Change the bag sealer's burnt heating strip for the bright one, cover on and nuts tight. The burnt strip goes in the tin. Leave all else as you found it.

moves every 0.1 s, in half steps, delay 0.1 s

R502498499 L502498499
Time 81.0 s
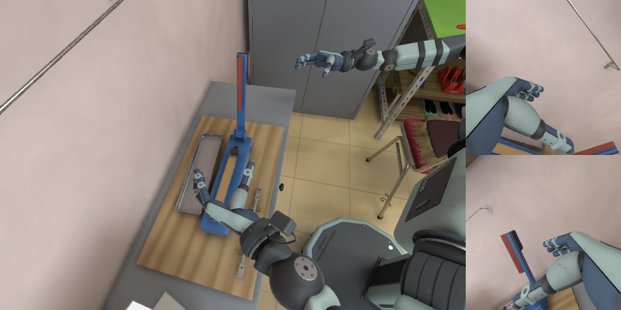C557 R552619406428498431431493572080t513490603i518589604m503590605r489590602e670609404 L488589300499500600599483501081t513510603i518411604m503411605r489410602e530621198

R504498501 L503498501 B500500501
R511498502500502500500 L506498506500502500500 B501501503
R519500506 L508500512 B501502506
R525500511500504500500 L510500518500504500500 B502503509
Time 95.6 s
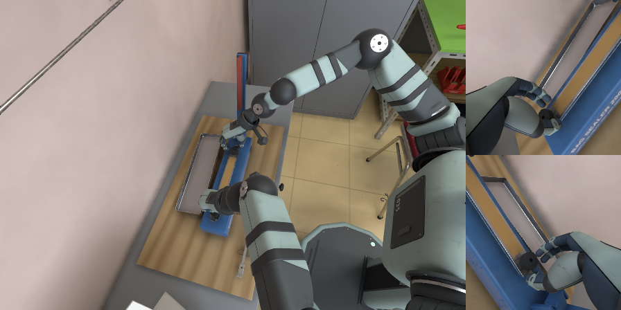C557 R486658362500600500400500507030t512518605i520561605m505560605r491533555e576587377 L474657309500600500592500460030t513482605i520439605m505439605r492466556e512587237

hold
R516500505 L518500501
R528502504 L528502494
R520500467 L505498464
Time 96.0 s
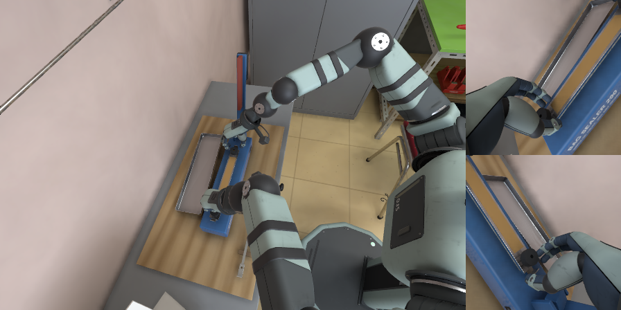C557 R488659363500600500400500507030t512518605i520561605m505560605r491533555e577586378 L476657309500600500591500460031t513482605i520439605m505439605r492466556e513587237

R501498430i500499500e474498474 L475498434m500502500
R475498436i500494500 L454502449m499506499
R460500473i500493499 L455502489m499507499
R472498534i500498500 L487498541m500502500e491510549
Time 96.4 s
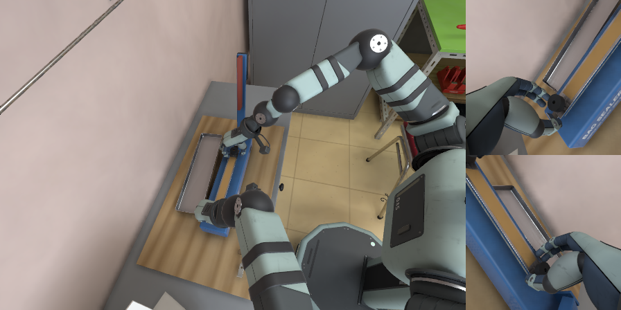C557 R484658354500600500400500507030t512518604i520560605m505561606r491533555e572587373 L469657301500600500591500460030t513482605i520439605m505440605r492466556e512588231

R499500572 L523500571
R530500562i500501500 L548498549t501500500m500499500
R546500529 L549498507t505495500
R531500460 L517498453t501498500
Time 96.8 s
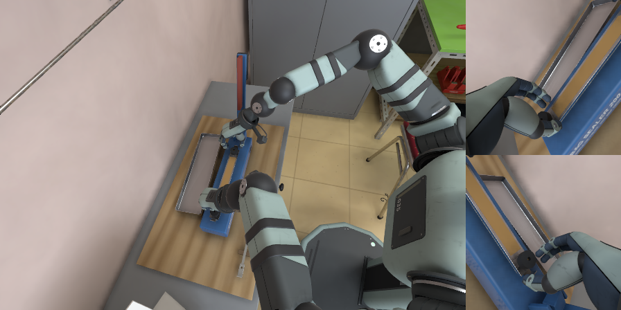C557 R489659364500600499400500507031t513517605i520560605m505560605r491533555e578587379 L476657310500600499591500459031t512483605i520439605m505440605r492466556e512587238

R504496417 L478496423
R475498430 L454500445
R460498473i501493499 L457502489m499506499
R473496536i500498500 L487498545m500502500
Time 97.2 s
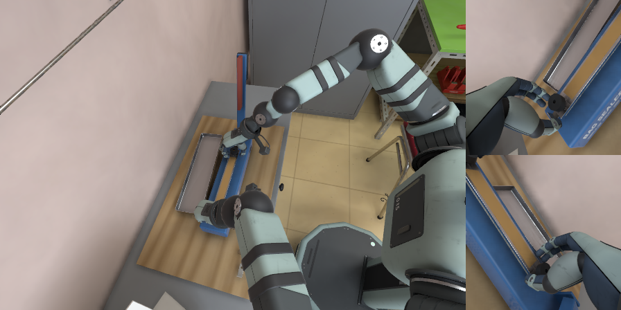C557 R484658353500600500400500507030t513518605i520561605m505561606r491533555e572586373 L469657301500600500592500460030t513482605i520439605m505439605r492466556e512588231

R499500574 L523498571e497504564
R532500562i500501500 L547496547
R546500529t491506499e532498532 L548498505t506495500m500499500
R531498460e508494503 L517498453t502498500
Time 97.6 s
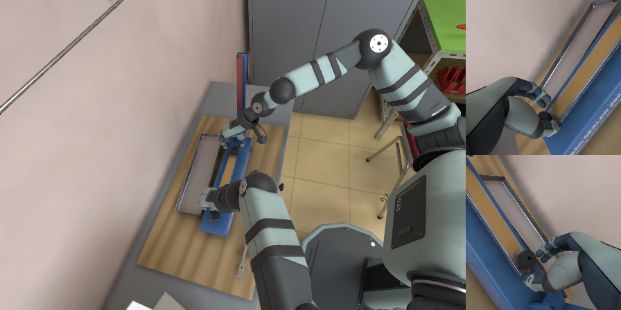C557 R489659364500600499400500507031t513517605i520560605m505560605r491533555e578587379 L476657310500600499591500459030t512482605i520439605m505440605r492466556e512587237

R504496419t499501500e478494473 L478498423
R473498430i501497500 L454502445m499504499
R460500473t501500500i501493499 L457502491
R475498536i500498500 L487498545
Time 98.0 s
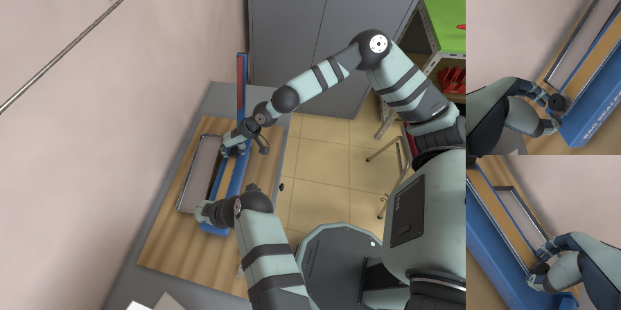C557 R484658353500600500400500507030t512518604i520561605m505561606r491533555e572587373 L469657301500600500592500460030t513482605i520439605m506439605r492466556e512589231

R501500574 L523498571
R530500562t498500500 L548496549t501500500
R546500529t491504500 L549498507t506495500
R531500462t496503500 L517500453t501498500
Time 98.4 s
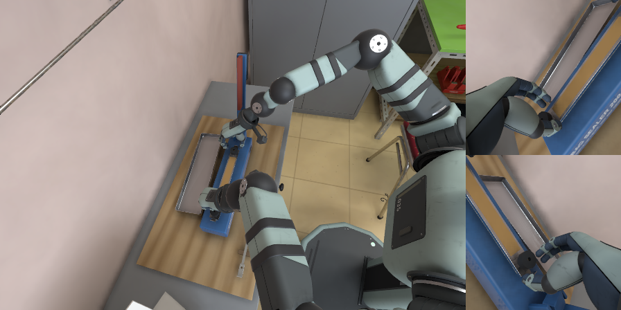C557 R487659364500600500400500507031t514516605i520560605m505560605r491533555e575587377 L475657310500600499591500459031t512483605i520439605m506440605r492466556e512587239

R504496419 L478498423e495514430
R475496430 L454500445
R460498471i501493499 L457502489
R473498536i500499500 L489498545
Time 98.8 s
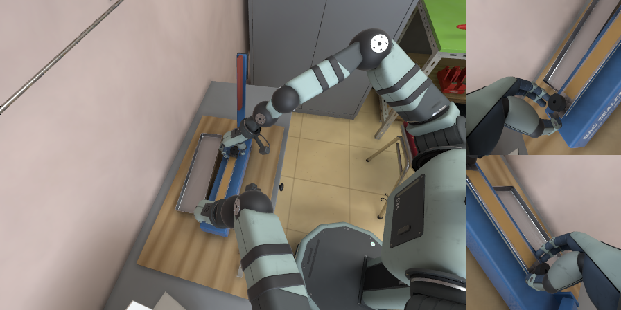C557 R484658353500600500400500507030t512518605i520560605m505561606r491533555e572586373 L469657301500600500592500460030t513482605i520439605m506439605r492466556e511589230

R499500576 L523498571
R532500562t498501500 L548498549
R546500529t491505499e532498532 L549498507t506496499
R531500460e508496503 L517498453
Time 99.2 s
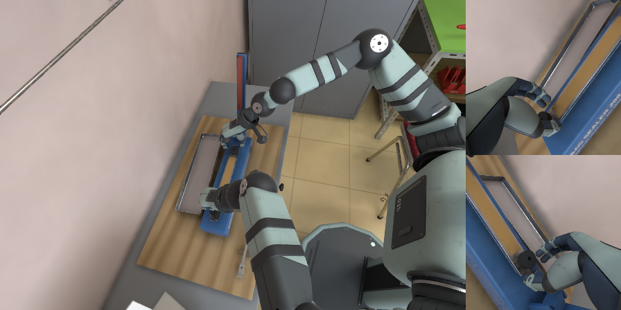C557 R487659364500600500400500507031t514516605i520561605m505560605r491533555e576587377 L475657310500600499591500459031t512483605i520439605m506440605r492466556e512587238

R504496419 L478498421t501500500
R475498430 L454502443
R460498473i501493499 L455502489t499500500m498506498
R473498538i500498499 L487498545m499501500
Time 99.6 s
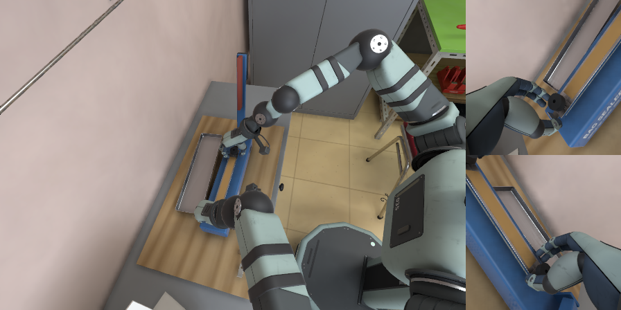C557 R485658353500600500400500507030t512518604i520561605m505561606r491533555e574586374 L470657301500600500592500460031t513482605i520438605m506439605r492466556e512588229

R499500574 L523498573e497502564
R532500562i500501500 L548496549
R548502529t491505500 L548498505t506495500
R531500460t496504500 L517500453t502498500
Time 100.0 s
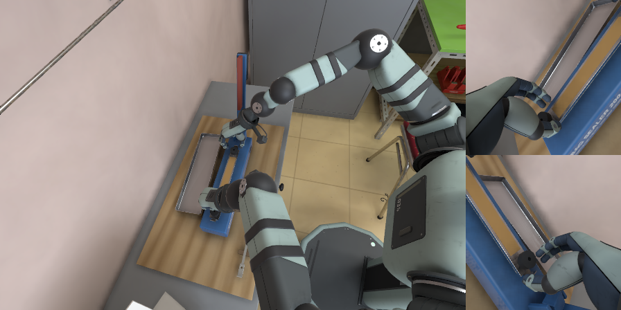C557 R489659364500600499400500507031t513517604i520560605m505560605r491533555e578586378 L476657310500600499591500459031t512482604i520439605m505439606r492466556e512587237

R502496420t499501500 L478498423
R473498430 L456500445
R460498477t501500500i500495500 L457500493m500505499
R475498540 L487498547m500501499
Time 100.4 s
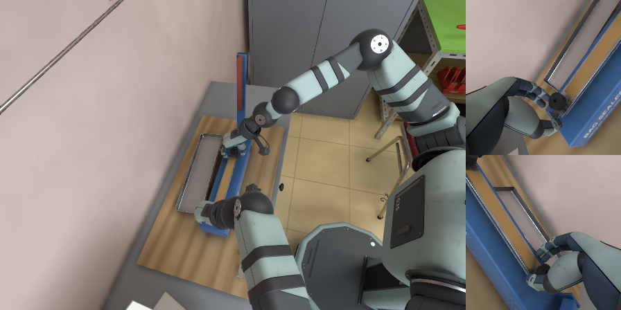C557 R484658353500600501400500507030t512518604i520561605m505561606r491533555e572586372 L469657301500600500592500460030t513482604i520439605m505439606r492466556e512588231

R499502574e506520526 L521500571e496504562
R518500551t498501500 L533498542
R523500510t494507499 L522500498
R514500475t498503500 L506500472
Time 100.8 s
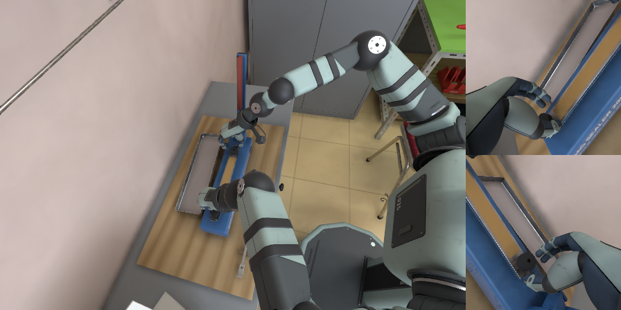C557 R486659363500600499400500507030t513517605i520560605m505560605r491533555e575587377 L473657310500600499591500460031t512482604i520439605m505439605r492466556e512588237

R506498468t500501500 L498498468
R503498480 L497500482
L500500496
hold
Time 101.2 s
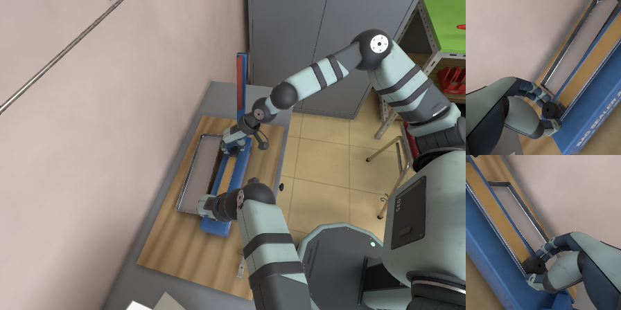C557 R486659358500600500400500507029t512518605i520560605m505560605r491533555e575586376 L472657305500600500592500460030t513482604i520439605m505439605r492466556e512588234

hold
R502498500500498500500t500502500i500498500m500498500 L502498498t500499500i500501500m500501500
Rt500505500i500495500m500495500 Lt500496500i500504500m500504500
R502498500500498500500t500505500i500495500m500495500 L500498498500498500500i500504500
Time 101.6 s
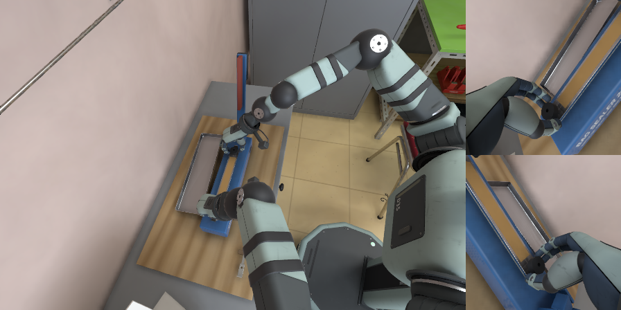C557 R486659359500600500400500506025t512520605i520558605m505558605r491533555e575586376 L472657305500600500592500460028t513481604i520441605m505441605r492466556e512588233

Rt500505500i500495500m500495500 Lt500496500i500504500m500504500
R502498500500498500500t500500499i500499500 L502498500500498500500t500496500i500505500m500504500
R502498500500496500500t501507498i499496499m500497499 L504498500500496500500t500501500i500499500m501500500
R502500500500486500500t501514496i499494498m500495497r500500498 L504498500500486500500t500495499i499502499m500502499r500500499
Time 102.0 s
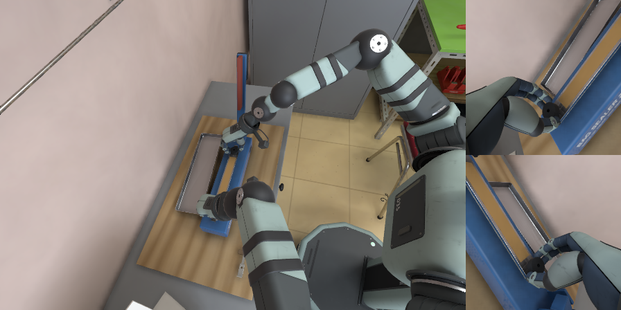C557 R486659359500600500400500504022t512521604i520556606m505555606r491533555e575587376 L472657305500600500592500462023t513478605i520443606m505443605r492466556e512588234

R502498500500474500500t502519494i499491497m500492496 L504498500500474500500t501488497i499506498m500505498r500500497
R502496502500468500500t502517495r500500497 L504498500500468500500t501486496i499507498m500507497
R504494502500468502500t502517495 L504494500500466500500t501490498i499506499m500505499
R502492500500472502500r500500498 L502490500500472500500i499507499m500506499r500500498e515480543
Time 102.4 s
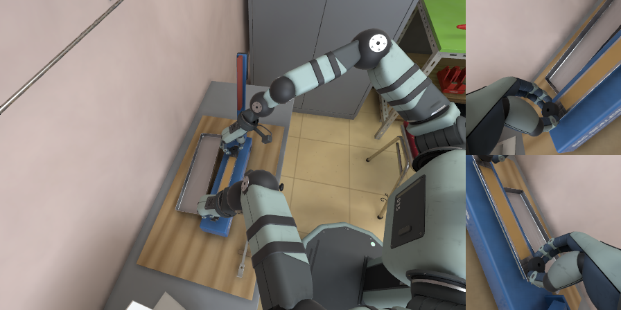C557 R486658359500600500402500482019t512523604i520555605m506555605r491534552e576588378 L472657305501600500599499483020t512476604i520443605m505444605r492466553e513586241

R502488498500476500500r500500498 L502488500500478502500r500500498e521474537
L502490500500486502500t501490497m500506498r500500498
R502496500500496500500r500500498 Lr500500498
Lr500500498
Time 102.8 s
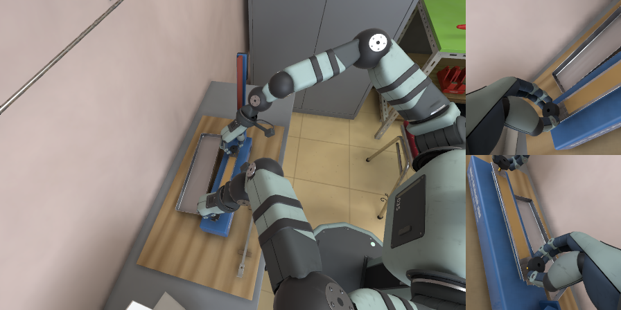C557 R486657359500600500404500471019t512523604i520555605m506555605r491534550e577588379 L472655305500600500600500494020t512477604i520444606m505444605r492466550e516583246

Rr500501498
Lr500499498
hold
R504490498r500501499 L502490496
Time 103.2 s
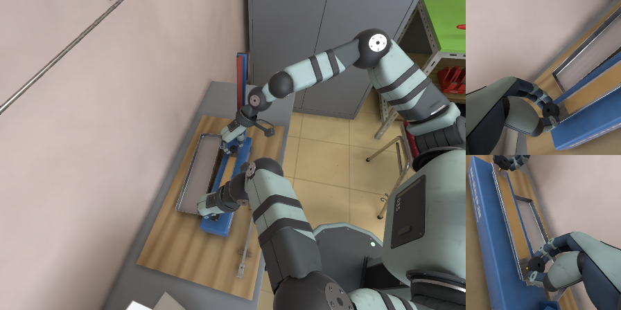C557 R486657359500600500404500471019t512523604i520555605m506555605r491534549e577588379 L472655305500600500600500494020t512477604i520444606m505444605r492465548e516583246

R508474497 L501476490e514480495
R524466494500504500500 L496470470500504500500r499499499e516474473
R545468489500512500500 L488478443500512500500
R561484484500522500500r500501499 L483502425500518500500
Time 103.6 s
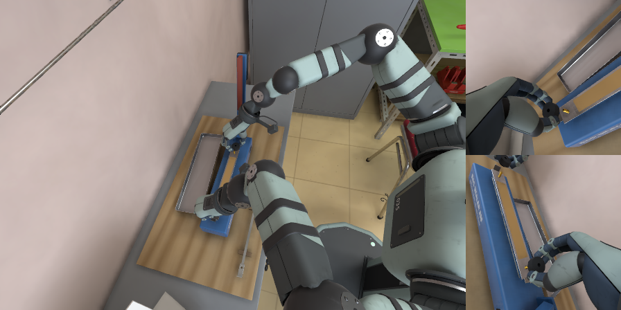C557 R491651358500600500403500475019t512523604i520555605m506555605r491535548e581584380 L471651299500600499599500490020t512477604i520444605m505444605r491464547e518579239

R569506479500528500500 L478530421502522500500
R567530481500530500500e527496518 L481554433502524500500
R559550488500530500500e511506513 L486572449500524500500
R547564491500532498500e492512505 L491578465500522500500
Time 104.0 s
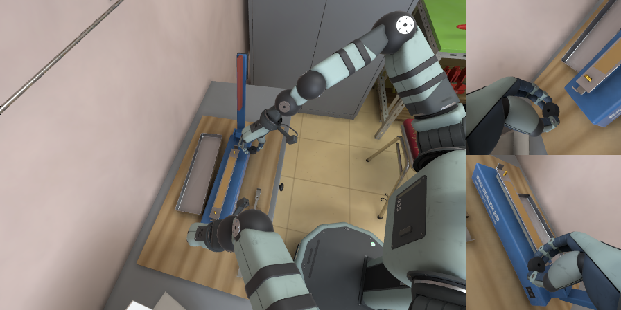C557 R505657354499600500400499497019t512523604i520555605m506555605r491536547e588582383 L467661284500600500596500473020t512477604i520444605m505444605r491464547e515586220

R534572494500532498500 L496576476500516500500
R522574494500526500500 L499564486500510500500
R514570497500518500500 L500546494
R508558499500512500500 L502528498
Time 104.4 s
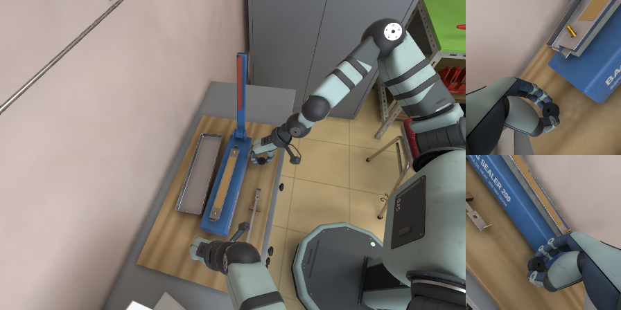C557 R510673353500600500401500517019t512523604i520555605m506555605r491536547e582586383 L465676281501600500593499464020t512477604i520444605m505444605r491464547e512594216

R504542500
R504526500 L504500500
R502510500 Lt502488497i499506498
Lt502489497m500504498
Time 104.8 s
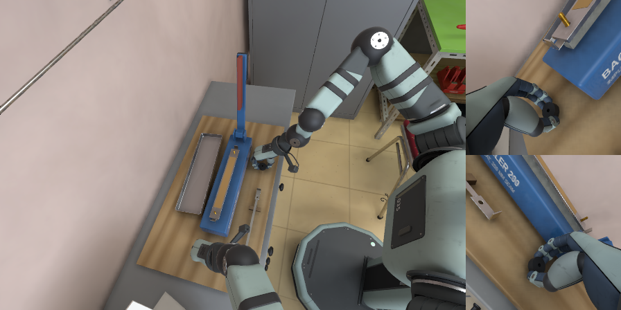C557 R511679353499600500402499519019t512523604i520555605m506555605r491536547e579589382 L466677281500600500593500464020t512477604i520444605m505445605r491464547e512594216

Rt503517495m499493498
hold
R502500500500500500500
hold
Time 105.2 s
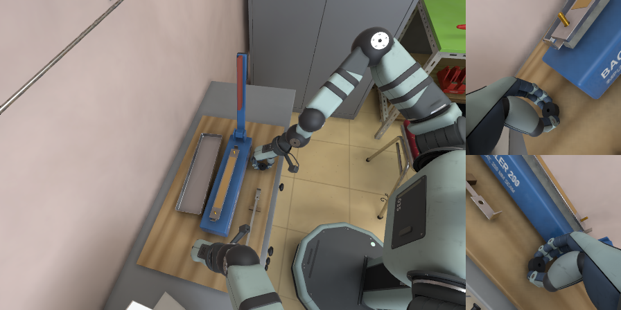C557 R511679353499600500402499520019t512523604i520555605m505554605r491536547e579589382 L466677281500600500593500465020t512477604i520444605m505444605r491464547e512594216

hold
hold
R502498500
hold
hold
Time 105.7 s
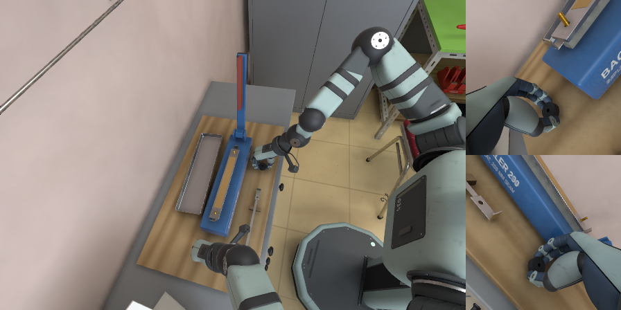C557 R511679353500600500402500520019t513523604i520555605m505554605r491536547e579589382 L466677281500600500593500465020t512477604i520444605m505444605r491464547e512594216

hold
R502502500t502512497i499494498m500496498 Lt501492498i500504499m500503499
R502504500500498500500t500503500i500498500m500499500 Lt500498500i500501500m500501500
R502504500t500499500i500501500m500501500 L502500502500498502500t500501500i500499500m500499500
R502504500500498498500
R502504500500498498500i500501500m500501500 L502500500500498500500t500501500i500499500m500499500
